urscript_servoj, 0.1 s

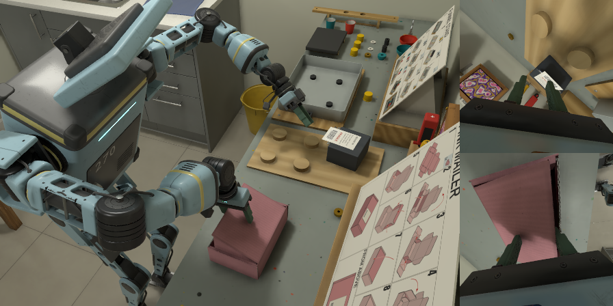R joints 120 11 -112 96 -95 61 -3, 487 13 106, 18 11 -98, -98 1 -18, 62. L joints 113 82 -112 100 -78 15 21, 561 447 143, 75 -33 -57, -2 86 -52, 40. Torso joints 447. Base. Camera 836 -634 1085, -35 63 -70, 91 42 -7
servoj([2.0858, 0.1994, -1.9574, 1.6798, -1.6613, 1.0720, -0.0595]) # right
rq_move(110) # right
servoj([1.9679, 1.4324, -1.9591, 1.7448, -1.3599, 0.2545, 0.3665]) # left
rq_move(163) # left
set_torso([0.447])
set_base([0.000, 0.000, 0.0000])

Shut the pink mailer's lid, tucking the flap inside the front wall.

servoj([2.0577, 0.1995, -1.9502, 1.6415, -1.5860, 1.0860, -0.1322]) # right
rq_move(125) # right
servoj([1.7353, 1.4288, -1.7112, 1.6561, -0.9736, 0.3011, 0.1931]) # left
set_base([0.000, 0.000, -0.0002])
